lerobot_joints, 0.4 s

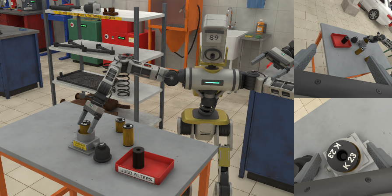R joints 16 105 -27 93 -104 57 57, 404 -638 115, 36 -42 -83, -76 -65 0, 100. L joints 83 53 -23 106 -70 84 22, 407 172 428, 43 -81 -41, -75 -57 34, 110. Torso joints 372. Base. Camera 1784 -240 815, -93 -6 -36, -7 100 1
{"right_j1.pos": 16.5, "right_j2.pos": 105.3, "right_j3.pos": -27.5, "right_j4.pos": 93.3, "right_j5.pos": -103.9, "right_j6.pos": 57.3, "right_j7.pos": 56.7, "right_grip.pos": 91, "left_j1.pos": 83.1, "left_j2.pos": 52.7, "left_j3.pos": -22.7, "left_j4.pos": 106.2, "left_j5.pos": -70.2, "left_j6.pos": 83.9, "left_j7.pos": 22.3, "left_grip.pos": 100, "t1.pos": 371.8, "forward.pos": 0.0, "left.pos": 0.0, "turn_left.pos": 0.0}

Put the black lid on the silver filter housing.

{"right_j1.pos": 17.2, "right_j2.pos": 106.5, "right_j3.pos": -27.1, "right_j4.pos": 93.8, "right_j5.pos": -102.5, "right_j6.pos": 58.3, "right_j7.pos": 56.1, "right_grip.pos": 91, "left_j1.pos": 83.0, "left_j2.pos": 52.8, "left_j3.pos": -22.7, "left_j4.pos": 106.3, "left_j5.pos": -70.2, "left_j6.pos": 83.9, "left_j7.pos": 22.2, "left_grip.pos": 100, "t1.pos": 371.8, "forward.pos": 0.0, "left.pos": 0.0, "turn_left.pos": 0.0}
